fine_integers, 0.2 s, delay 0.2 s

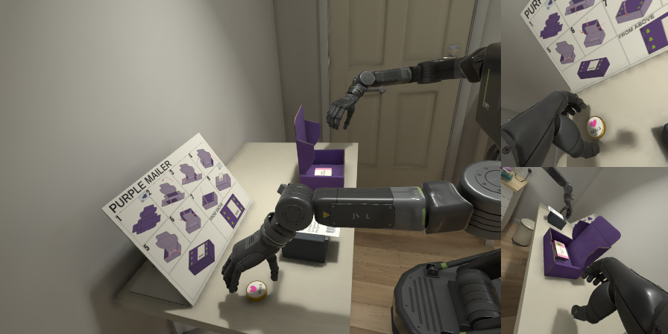R 502 -225 942, 22 27 -94, 46 82 34, 55, tips 14 12 125, 21 82 126, 4 82 126, -12 82 121, -27 84 109. L 627 537 874, 0 0 -100, -96 -29 0, 72, tips 15 -4 125, 21 -90 126, 4 -90 125, -13 -90 121, -27 -92 108. Base. Camera 409 942 1382, 37 -81 -45, -93 -34 -14
50176,-22533,94246,7684,28515,4802,5514,1443,1158,12461,2095,8188,12558,439,8156,12566,-1212,8177,12141,-2716,8419,10880,62671,53686,87354,-25206,18736,-72,7158,1467,-368,12456,2099,-9014,12577,430,-9038,12515,-1267,-9042,12149,-2705,-9229,10809,0,0,0

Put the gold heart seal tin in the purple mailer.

50176,-22524,94248,7682,28509,4808,5535,1452,1136,12460,2090,8227,12556,443,8176,12570,-1209,8196,12143,-2720,8436,10877,62648,53707,83804,-25214,18745,-60,7167,1473,-410,12455,2096,-9030,12576,431,-9054,12516,-1260,-8978,12148,-2706,-9148,10824,-1,2,-1
